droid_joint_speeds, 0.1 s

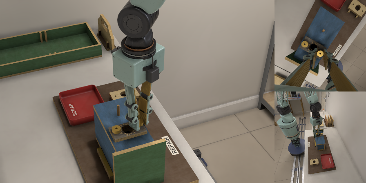R joints 41 27 127 0 26 -154, 467 -377 207, 0 0 -100, -92 -40 0, 24. Torso joints 163. Camera 834 547 1094, -29 -73 -62, -93 37 0

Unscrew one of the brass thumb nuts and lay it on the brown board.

[0.00, -0.04, -0.02, -0.01, 0.06, -0.10, 0.95, 0.000]
